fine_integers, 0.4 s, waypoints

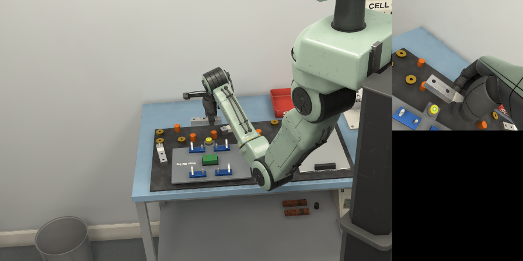R 662 -202 128, 2 0 -100, 72 -69 1, 18, tips 20 38 148, 30 76 149, 8 75 150, -13 51 67. Base. Camera -502 911 1222, 61 -54 -58, -70 -71 -8
66162,-20191,12817,28873,12248,255,1786,1992,3835,14801,3021,7565,14918,763,7496,14962,-1334,5133,6737,0,0,0

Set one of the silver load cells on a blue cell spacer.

58126,-21467,11689,28952,12284,99,328,2280,6681,13694,2851,6186,14440,701,5946,14266,-1331,5094,6760,-5,0,1
